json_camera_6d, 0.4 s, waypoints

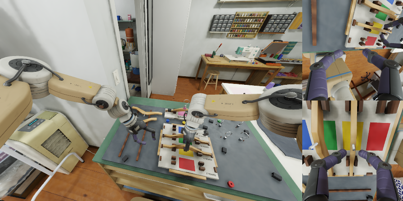R 192 253 576, 0 81 59, -20 58 -79, 24, tips 0 -21 146, 0 20 147. L -13 206 521, 51 73 45, 86 -47 -20, 41, tips 0 29 146, 0 -29 147. Base. Head 11 38. Camera 650, 0 -78 -63
{"right": {"position": [0.192, 0.253, 0.576], "rotation": [0.980, 0.120, -0.159, -0.199, 0.578, -0.791], "gripper": 0.024, "thumb": [0.000, -0.021, 0.146], "index": [0.000, 0.020, 0.147]}, "left": {"position": [-0.013, 0.206, 0.521], "rotation": [-0.065, -0.492, 0.868, 0.857, -0.473, -0.204], "gripper": 0.041, "thumb": [0.000, 0.029, 0.146], "index": [0.000, -0.029, 0.147]}, "base": [0.000, 0.000, 0.000], "head": [0.194, 0.671]}

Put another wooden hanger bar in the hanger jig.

{"right": {"position": [0.236, 0.207, 0.506], "rotation": [0.980, 0.121, -0.159, -0.200, 0.590, -0.783], "gripper": 0.025, "thumb": [0.000, -0.021, 0.146], "index": [0.000, 0.020, 0.147]}, "left": {"position": [-0.013, 0.206, 0.521], "rotation": [-0.065, -0.492, 0.868, 0.858, -0.472, -0.204], "gripper": 0.041, "thumb": [0.000, 0.029, 0.146], "index": [0.000, -0.028, 0.147]}, "base": [0.000, 0.000, 0.000], "head": [0.194, 0.671]}
